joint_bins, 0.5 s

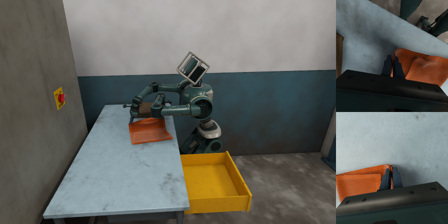R joints 90 22 -95 85 -107 79 55, 566 -75 883, 31 -3 -95, 15 -99 8, 8. L joints 89 -1 -91 104 89 -82 -67, 295 -116 887, -5 -12 -99, -15 98 -12, 7. Torso joints 329. Base. Camera 448 1542 1686, -11 -91 -41, -99 13 -1

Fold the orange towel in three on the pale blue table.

136 90 122 115 119 146 145 12 128 185 134 188 120 149 132 12 125 128 128 128
